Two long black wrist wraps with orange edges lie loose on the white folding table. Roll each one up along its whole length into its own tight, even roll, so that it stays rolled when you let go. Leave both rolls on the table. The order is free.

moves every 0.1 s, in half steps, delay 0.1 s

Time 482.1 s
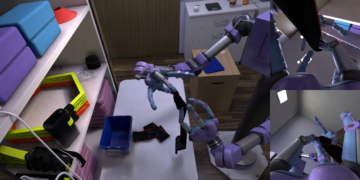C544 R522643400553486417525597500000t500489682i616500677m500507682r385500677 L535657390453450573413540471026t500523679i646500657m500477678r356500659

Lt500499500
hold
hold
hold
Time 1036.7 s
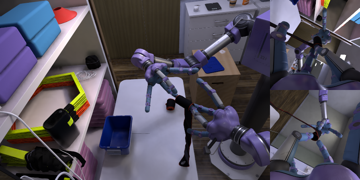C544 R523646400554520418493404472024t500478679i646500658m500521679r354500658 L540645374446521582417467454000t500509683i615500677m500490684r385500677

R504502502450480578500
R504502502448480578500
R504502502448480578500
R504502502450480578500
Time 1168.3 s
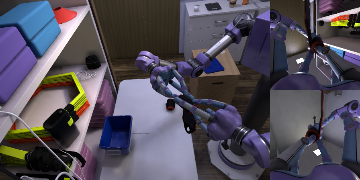C544 R529641389554516417561425525003t500492682i616500677m502515682r385500677 L539641372446516582452575454003t500509682i615500677m501486684r384500677

R489498491554514416500 L489496493556484419500
R489498491554514418500 L487498493554484418500
R489500493554514418500 L487500493554486418500
R489504493556516417500 L487504493554486418500
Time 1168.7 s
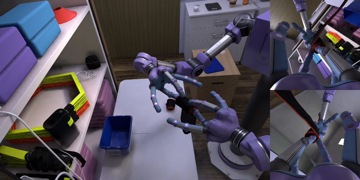C544 R526640387554514417504401486003t500492682i616500677m503515682r385500677 L537640371445514583511599490003t500509682i615500677m502486684r384500677

R491506493556516423500 L492506495550484418500
R492504495556514427500 L492506495544484418500
R494506494559516429500 L492506495542484418500
R494508496559518429500 L494508496542482420500
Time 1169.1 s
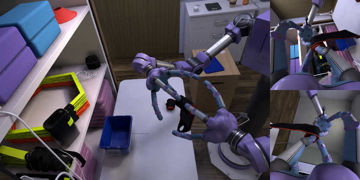C544 R524641386554516417449428453003t500492682i616500677m504515682r385500677 L535641370446517582564572527003t500509682i615500677m502486684r384500677

R496510498556518427500 L496512496544480420500
R496510498554520424500 L498512496548478418500
R498512500554522422500 L500514498554478418500
R502514502554522418500 L504514500556478419500
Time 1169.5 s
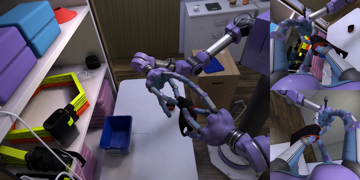C544 R523643385553522418418489444003t500492682i616500677m504515682r385500677 L533643369447523581584511552003t500509682i615500677m503486684r384500677

R502514504554522416500 L504514500556478419500
R504514506549520410500 L506514502564480419500
R507514508545520404500 L508514505572480420500
R508512505545518408500 L510512505566482423500
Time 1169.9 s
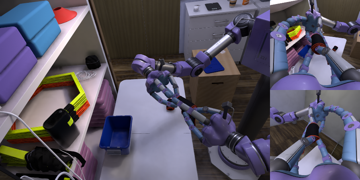C544 R524646386554520418426559466003t500492682i616500677m504515682r385500677 L534646369447520582561441554003t500508682i615500677m504486684r384500677

R510508505548514416500 L511508507556484423500
R509504507545512428500 L511504507547488430500
R506504506537510441500 L508502505540490443500
R504500504525506462500 L504502504525494462500
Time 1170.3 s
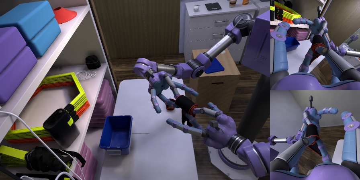C544 R525648387554514417469595495003t500492682i616500677m504515682r385500677 L536648370446514583516405527003t500508682i615500677m504486684r384500677

R504500502513502483500 L502502502511498483500
L500500500504500496500
L500500500
hold
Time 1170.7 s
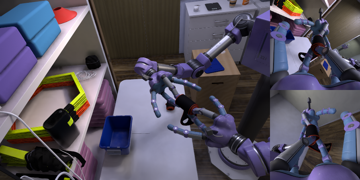C544 R526648388554514417493599512003t500492682i616500677m504515682r385500677 L537648371446514583492401512003t500508682i615500677m504486684r384500677

hold
hold
hold
hold
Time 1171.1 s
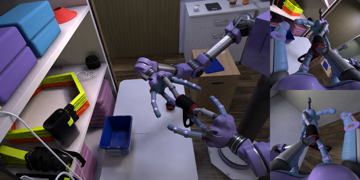C544 R526648388554514417492599511003t500492682i616500677m504515682r385500677 L537648371446514583493401512003t500508682i615500677m504486684r384500677

hold
R500500500500500498500
hold
hold
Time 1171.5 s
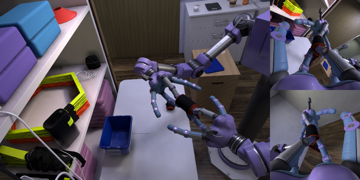C544 R526648388554514417493599511003t500492682i616500677m504515682r385500677 L537648371446514583493401512002t500508682i615500677m504486684r384500677

hold
hold
hold
hold
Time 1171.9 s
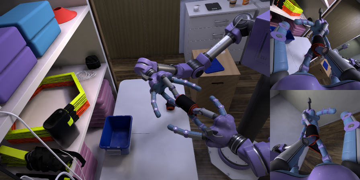C544 R526648388554513417493599511003t500492682i616500677m504515682r385500677 L537648371446514583493401512003t500508682i615500677m504486684r384500677

hold
hold
hold
hold
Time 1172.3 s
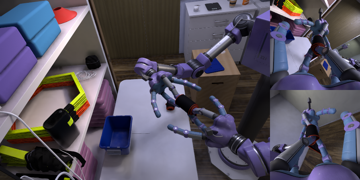C544 R526648388554513417493599511003t500492682i616500677m504515682r385500677 L537648371446514583493401512002t500508682i615500677m504486684r384500677

hold
hold
hold
hold
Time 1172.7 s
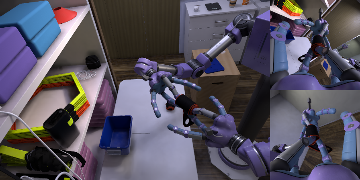C544 R526648388554513417493599511003t500492682i616500677m504515682r385500677 L537648371446514583493401512002t500508682i615500677m504486684r384500677

hold
hold
hold
hold
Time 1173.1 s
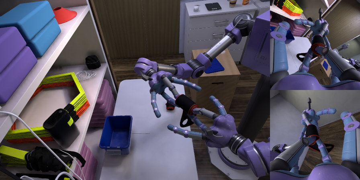C544 R526648388554513417493599511003t500492682i616500677m504515682r385500677 L537648371446514583493401512002t500508682i615500677m504486684r384500677

hold
hold
hold
hold
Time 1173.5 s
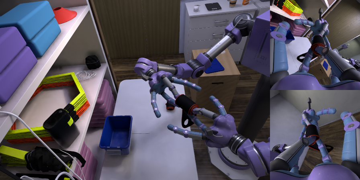C544 R526648388554513417493599511003t500492682i616500677m504515682r385500677 L537648371446514583493401512002t500508682i615500677m504486684r384500677

hold
hold
hold
hold
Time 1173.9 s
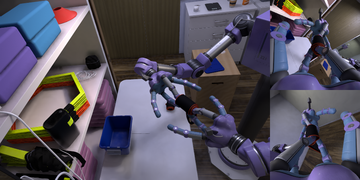C544 R526648388554513417493599511003t500492682i616500677m504515682r385500677 L537648371446514583493401512002t500508682i615500677m504486684r384500677

hold
hold
hold
hold
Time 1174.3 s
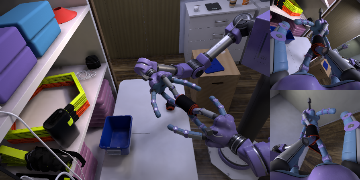C544 R526648388554513417493599511003t500492682i616500677m504515682r385500677 L537648371446514583493401512002t500508682i615500677m504486684r384500677

hold
hold
hold
hold
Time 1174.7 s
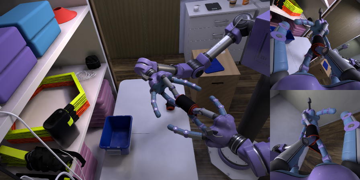C544 R526648388554513417493599511003t500492682i616500677m504515682r385500677 L537648371446514583493401512002t500508682i615500677m504486684r384500677

hold
hold
hold
hold
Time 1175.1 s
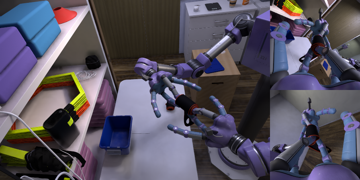C544 R526648388554513417493599511003t500492682i616500677m504515682r385500677 L537648371446514583493401512002t500508682i615500677m504486684r384500677

hold
hold
hold
hold
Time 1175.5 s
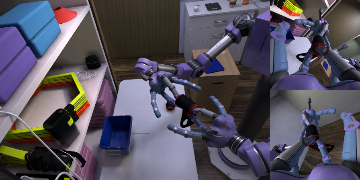C544 R526648388554513417493599511003t500492682i616500677m504515682r385500677 L537648371446514583493401512002t500508682i615500677m504486684r384500677

hold
hold
hold
hold
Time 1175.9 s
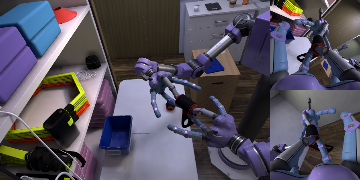C544 R526648388554513417493599511003t500492682i616500677m504515682r385500677 L537648371446514583493401512002t500508682i615500677m504486684r384500677

hold
hold
hold
hold
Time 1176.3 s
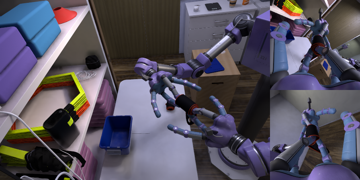C544 R526648388554513417493599511003t500492682i616500677m504515682r385500677 L537648371446514583493401512002t500508682i615500677m504486684r384500677

hold
hold
hold
hold
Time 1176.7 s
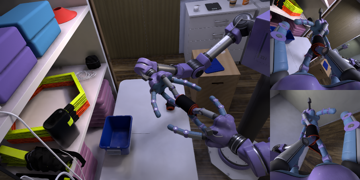C544 R526648388554513417493599511003t500492682i616500677m504515682r385500677 L537648371446514583493401512002t500508682i615500677m504486684r384500677

hold
hold
hold
hold
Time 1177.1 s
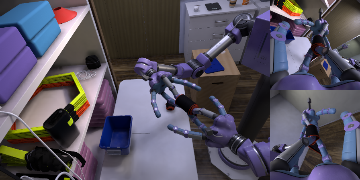C544 R526648388554513417493599511003t500492682i616500677m504515682r385500677 L537648371446514583493401512002t500508682i615500677m504486684r384500677

hold
hold
hold
hold
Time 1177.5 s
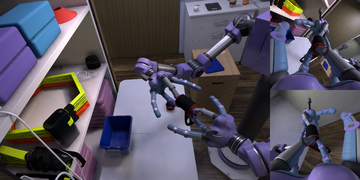C544 R526648388554513417493599511003t500492682i616500677m504515682r385500677 L537648371446514583493401512002t500508682i615500677m504486684r384500677

hold
hold
hold
hold
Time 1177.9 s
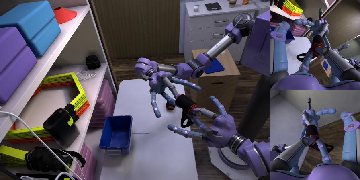C544 R526648388554513417493599511003t500492682i616500677m504515682r385500677 L537648371446514583493401512002t500508682i615500677m504486684r384500677

hold
hold
hold
hold
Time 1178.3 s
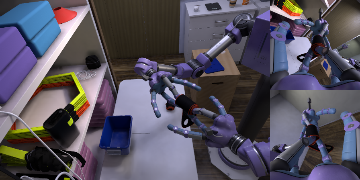C544 R526648388554513417493599511003t500492682i616500677m504515682r385500677 L537648371446514583493401512002t500508682i615500677m504486684r384500677

hold
hold
hold
hold
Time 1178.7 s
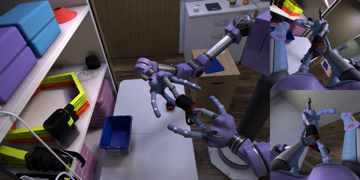C544 R526648388554513417493599511003t500492682i616500677m504515682r385500677 L537648371446514583493401512002t500508682i615500677m504486684r384500677

hold
hold
hold
hold
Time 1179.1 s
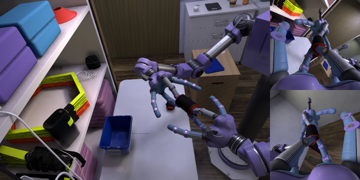C544 R526648388554513417493599511003t500492682i616500677m504515682r385500677 L537648371446514583493401512002t500508682i615500677m504486684r384500677

hold
hold
hold
hold
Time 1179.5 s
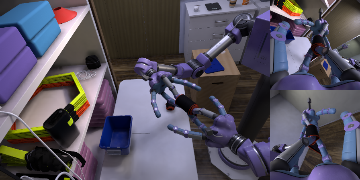C544 R526648388554513417493599511003t500492682i616500677m504515682r385500677 L537648371446514583493401512002t500508682i615500677m504486684r384500677

hold
hold
hold
hold
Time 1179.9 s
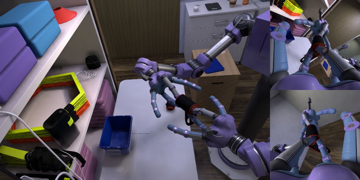C544 R526648388554513417493599511003t500492682i616500677m504515682r385500677 L537648371446514583493401512002t500508682i615500677m505486684r384500677

R498500498t500511494i501500500m496482490r498500499
Rt500503496i511500494m496490493r489500495
Rt500491499i517500491m496501496r481500490
R500500498498500504500t500492496i522500486m496507497r476500486
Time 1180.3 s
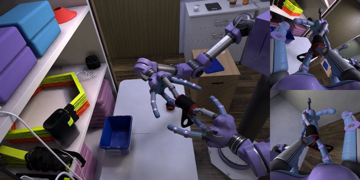C544 R526648388554513417493599511003t500492682i618500676m504515682r382500676 L537648371446514583493401512002t500508682i615500677m505486684r384500677

R498500496487498519500t500488498i519500487m496508498r481500487
R496500494475494538500t500488498i514500489m498508500r487500490
R492496495463490559500t500489499m500503500
R489492493454488572500r495500496
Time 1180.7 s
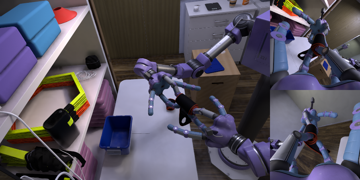C544 R525648387554513417473596498025t500477678i643500660m499522679r357500661 L537648371446514583493401512002t500508682i615500677m505486684r384500677

R487488489450484584500t500497500
R487488487453482596500t500499501
R489482489453482596500t500501501
R491482491453480590500t500502501
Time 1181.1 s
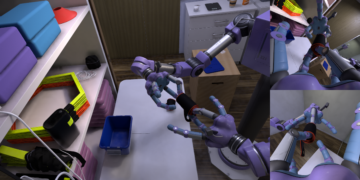C544 R523646385554519418425555464030t500473678i646500658m500522679r355500659 L537648371446514583493401512002t500508682i615500677m505486684r384500677

R493482492450478584500t500503501
R500482494448478582500t500503501
R504480498444480581500
R506482502442480577500t500502500
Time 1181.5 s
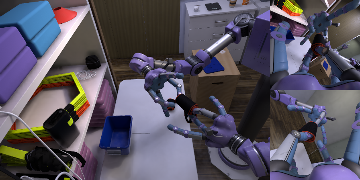C544 R522642383554522419419485443026t500476679i646500658m500522679r355500659 L537648371446514583493401512002t500508682i615500677m505486684r384500677

R508486503442480575500
R510488505440482573500
R513488507440484573500
R513492511440486577500
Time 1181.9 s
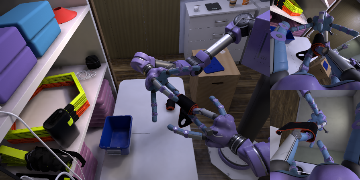C544 R524639384554516417453424455025t500478679i646500658m500522679r355500659 L537648371446514583493401512002t500508682i615500677m505486684r384500677

R515494511440486583500
R519496511442484585500
R519500511444484585500
R517502511446486582500
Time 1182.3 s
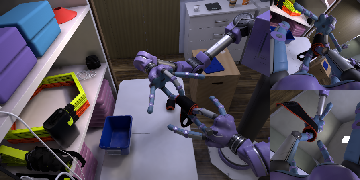C544 R527637386554514417513401492025t500478679i646500658m500522679r355500659 L537648371446514583493401512002t500508682i615500677m505486684r384500677

R515508511448486582500
R515510511449484586500
R513512509451482594500
R509514507453480596500
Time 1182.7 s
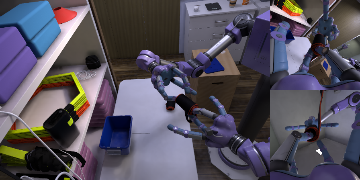C544 R531639389554516417567432530025t500478679i646500658m500522679r355500659 L537648371446514583493401512002t500508682i615500677m505486684r384500677

R506516506453480590500
R502518506452480580500
R500516504457482566500
R498512502466486551500t500505500m500496500
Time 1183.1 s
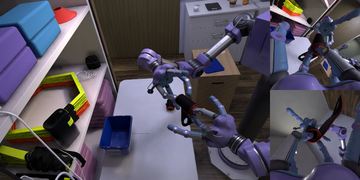C544 R532643390553522418584498554025t500478679i646500658m500522679r355500659 L537648371446514583493401512002t500508682i615500677m505486684r384500677

R498508500480492530500
Rt500505500m500495500
Rt500505500m500495500
Rt500505500m500495500
